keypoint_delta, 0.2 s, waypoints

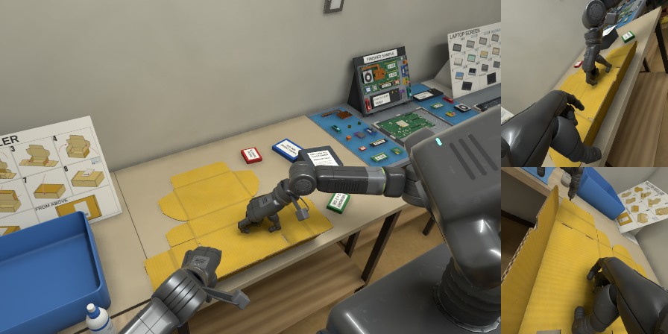R 44 783 630, -1 100 1, -99 -1 -11, 34, tips 15 13 110, 15 81 111, 6 44 74, -10 40 66, -21 39 60. L -70 707 433, 3 98 21, -15 21 -96, 51, tips 15 -2 125, 15 -92 125, 6 -43 74, -10 -41 66, -22 -39 60. Base. Camera 1566, 2 65 76, 100 -2 0

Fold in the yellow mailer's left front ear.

R500519499499498498508500498t499504502i500505502m500500500r500500500l500500500 L498501503500501496501500505t500500500i500500500m501500500r500500500l500500500 B500500500
